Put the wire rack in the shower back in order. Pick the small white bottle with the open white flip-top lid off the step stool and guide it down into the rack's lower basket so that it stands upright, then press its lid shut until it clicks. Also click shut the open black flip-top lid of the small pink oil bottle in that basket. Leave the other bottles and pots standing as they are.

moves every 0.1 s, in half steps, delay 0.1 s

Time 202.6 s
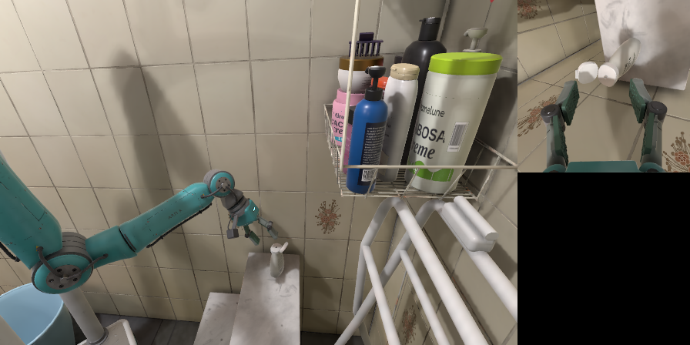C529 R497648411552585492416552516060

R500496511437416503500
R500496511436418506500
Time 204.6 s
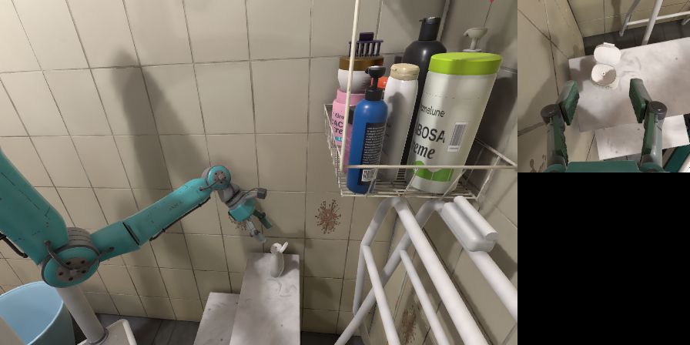C529 R497647416559579482470500404060

R517532494500498500500
R519536493
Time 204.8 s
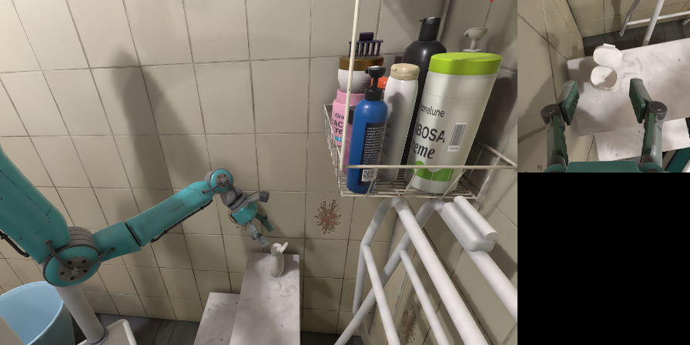C529 R499650415559579482470500404060

R517534494
R513530495
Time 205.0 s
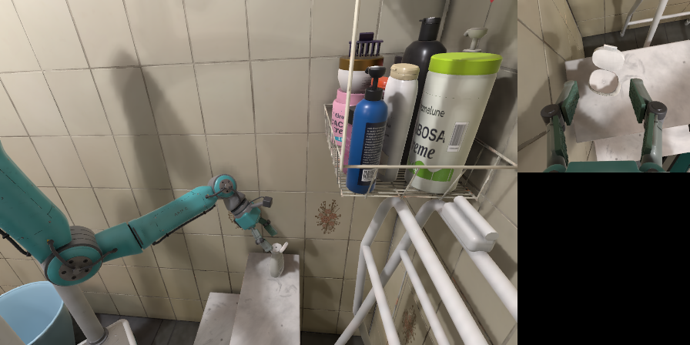C529 R502655414559579482471500404060

R511524496
R509518496
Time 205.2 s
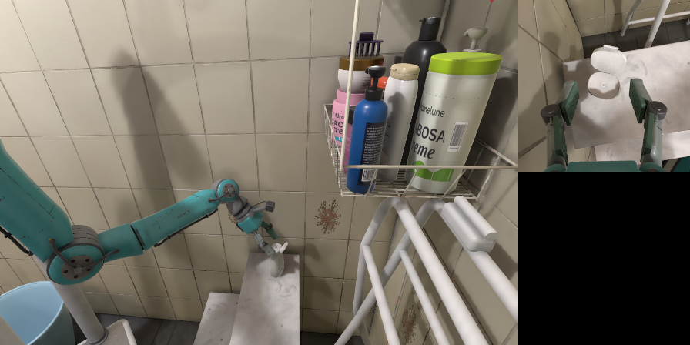C529 R503658414559579482471500404060

R504510499
hold
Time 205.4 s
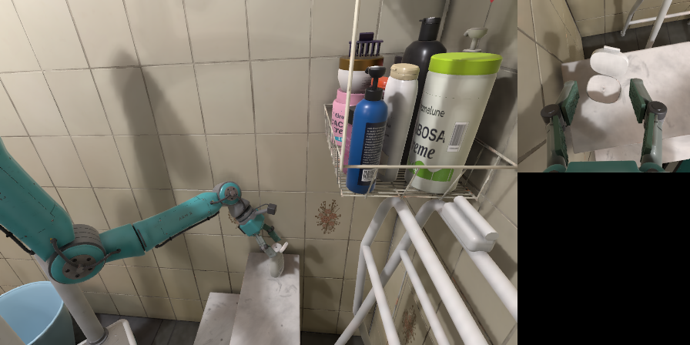C529 R504660414559579482471500404060

hold
R499498498500500500468
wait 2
